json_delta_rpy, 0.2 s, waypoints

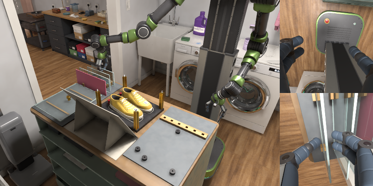R 382 -708 989, 15 0 -99, 99 0 15, 20, tips 0 -19 145, 12 18 146, -12 18 146. L 186 140 827, 0 0 -100, 0 -100 0, 83, tips 0 51 145, 12 -49 147, -12 -50 146. Base. Camera 1411 401 1748, -67 -49 -55, -59 81 0

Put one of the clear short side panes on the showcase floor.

{"right": {"position": {"x": 0.6, "y": -3.5, "z": -6.4}, "rotation": {"roll": 0.1, "pitch": -0.1, "yaw": 0.5}, "grip": 0.09, "thumb": {"thumb_x": 0.0, "thumb_y": 4.7, "thumb_z": 0.1}, "index": {"index_x": 0.0, "index_y": -4.2, "index_z": 0.4}, "middle": {"middle_x": 0.0, "middle_y": -3.6, "middle_z": 0.1}}, "left": {"position": {"x": 0.1, "y": -0.1, "z": 0.0}, "rotation": {"roll": -0.1, "pitch": -0.1, "yaw": 0.0}, "thumb": {"thumb_x": 0.0, "thumb_y": 0.3, "thumb_z": 0.0}, "index": {"index_x": 0.0, "index_y": 0.1, "index_z": -0.1}, "middle": {"middle_x": 0.0, "middle_y": -0.1, "middle_z": -0.2}}, "base": {"forward": 0.1, "left": -0.5, "turn_left": 0.0}}
